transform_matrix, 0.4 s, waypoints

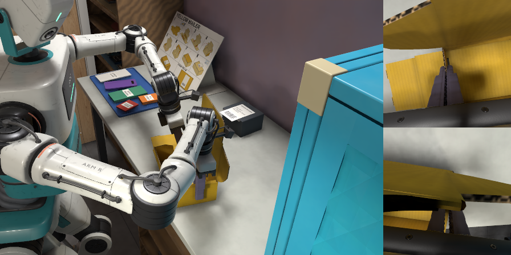R 467 -128 39, 0 0 -100, 10 -100 0, 8. L 455 83 46, 22 2 -97, 6 -100 0, 2. Base. Camera 285 -853 780, 17 81 -56, 98 -19 2
right matrix: 0.995 0.099 0.003 0.467 0.099 -0.995 -0.002 -0.128 0.002 0.003 -1.000 0.039; gripper: 0.008
left matrix: 0.973 0.059 0.223 0.455 0.057 -0.998 0.016 0.083 0.223 -0.003 -0.975 0.046; gripper: 0.002
base: 0.000 0.000 0.000

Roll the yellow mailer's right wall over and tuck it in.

right matrix: 0.994 0.113 -0.004 0.466 0.113 -0.994 0.002 -0.128 -0.003 -0.002 -1.000 0.036
left matrix: 0.973 0.059 0.224 0.455 0.057 -0.998 0.017 0.083 0.225 -0.003 -0.974 0.054; gripper: 0.026
